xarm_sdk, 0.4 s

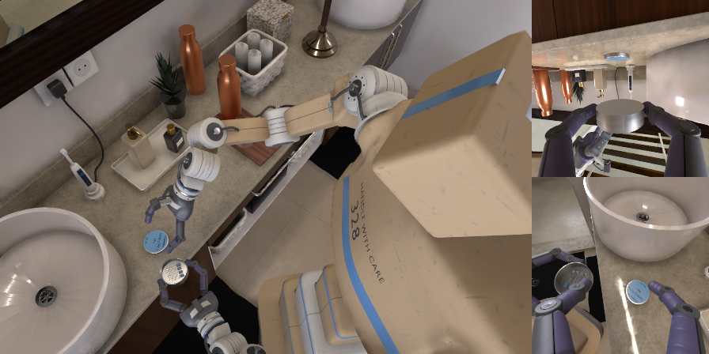R 509 -205 162, 56 32 -76, 51 -86 0, 83, tips 0 -50 146, 0 49 147. L 479 -112 106, 51 -85 -14, 86 51 0, 62, tips 0 39 146, 0 -40 146. Camera 321 176 1045, -10 -50 -86, -99 14 3
right.set_servo_cartesian([508.5, -204.8, 161.9, 179.8, -40.2, 30.5])
right.set_gripper_position(559)
right.move_thumb(0.0, -50.3, 146.1)
right.move_index(0.0, 49.3, 147.0)
left.set_servo_cartesian([478.7, -112.3, 105.8, 179.6, 81.7, 120.4])
left.set_gripper_position(418)
left.move_thumb(0.0, 38.9, 145.7)
left.move_index(0.0, -39.6, 146.5)

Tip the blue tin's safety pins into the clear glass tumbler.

right.set_servo_cartesian([469.2, -137.5, 151.9, 179.9, -43.1, 38.9])
right.set_gripper_position(561)
right.move_thumb(0.0, -50.1, 146.1)
right.move_index(0.0, 50.4, 146.9)
left.set_servo_cartesian([478.5, -112.1, 105.8, 179.8, 81.7, 120.6])
left.set_gripper_position(319)
left.move_thumb(0.0, 26.6, 143.8)
left.move_index(0.0, -21.5, 143.5)
